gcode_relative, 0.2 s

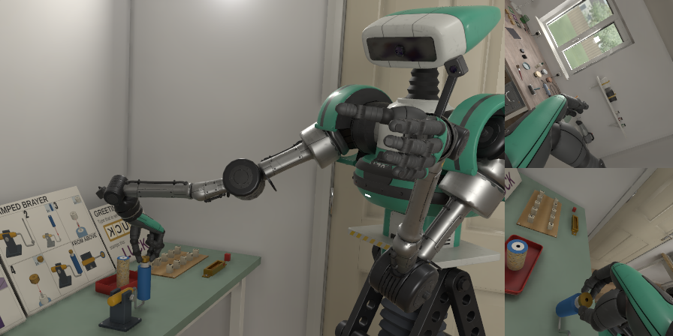R 401 -576 147, 2 0 -100, -97 -26 -2, 17, tips 15 31 124, 24 63 125, 6 62 125, -10 43 56, -22 41 51. L 475 420 608, 98 -9 15, -11 -98 14, 96, tips 15 12 123, 21 -106 124, 4 -106 125, -13 -107 122, -28 -104 102. Base. Camera 945 1005 658, -47 -87 -15, -88 47 5

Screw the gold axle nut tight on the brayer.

T1 G91 G1 X0.0 Y0.0 Z0.0 A0.2 B-0.1 C0.4 S2.1
T1 M100 (thumb) -1.0 -4.7 1.0
T1 M100 (index) -0.2 1.6 0.2
T1 M100 (middle) 0.0 2.2 1.0
